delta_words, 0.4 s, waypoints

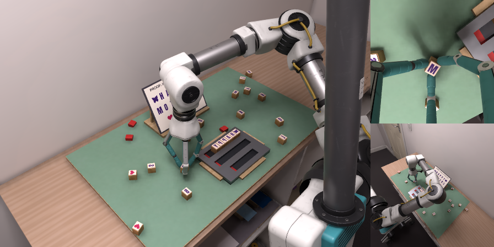R -5 741 645, 0 100 0, 90 0 -43, 19, tips 0 -13 198, 15 7 199, -17 7 199. Base. Camera 780, 0 66 75, 100 0 0

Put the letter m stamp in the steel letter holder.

R right 35 up 38 away 20 ccw 12 close 15t500506498i486494495m513494496
